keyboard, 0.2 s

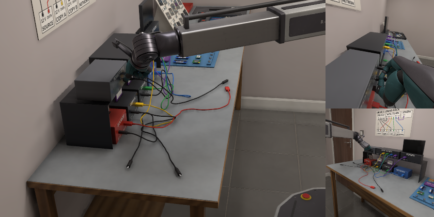R -151 585 1360, -52 84 16, 32 2 95, 0, tips 14 42 102, 21 50 99, 7 32 70, -8 29 63, -17 31 56. Base. Camera 777, -2 46 89, 100 4 0

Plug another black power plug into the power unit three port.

> a1 f3 thumb 1 1 0 index 0 0 1
